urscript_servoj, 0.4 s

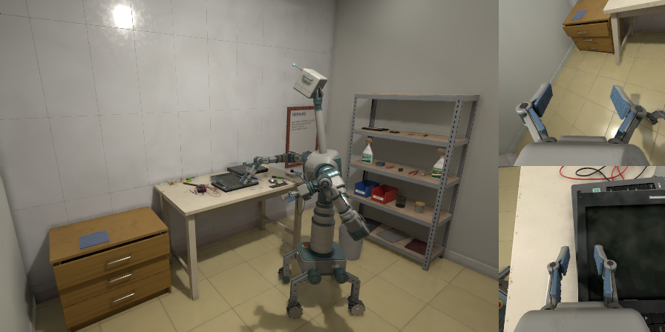R joints 38 76 -29 108 -97 49 -8, 558 -383 806, 59 35 -73, 50 -86 0, 43. L joints -10 50 69 136 88 -84 150, 374 453 991, 85 -21 -49, -45 -78 -44, 96. Torso joints 208. Base. Camera 629 1744 1532, -5 -96 -27, -100 6 0
servoj([0.6554, 1.3328, -0.5090, 1.8883, -1.6895, 0.8536, -0.1373]) # right
rq_move(141) # right
servoj([-0.1694, 0.8748, 1.2037, 2.3797, 1.5330, -1.4594, 2.6186]) # left
rq_move(0) # left
set_torso([0.208])
set_base([0.000, 0.000, 0.0000])

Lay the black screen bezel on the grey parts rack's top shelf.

servoj([0.6459, 1.3259, -0.5144, 1.8808, -1.6960, 0.8418, -0.1435]) # right
servoj([-0.1693, 0.8766, 1.2014, 2.3796, 1.5315, -1.4581, 2.6202]) # left
set_base([0.000, 0.000, 0.0002])
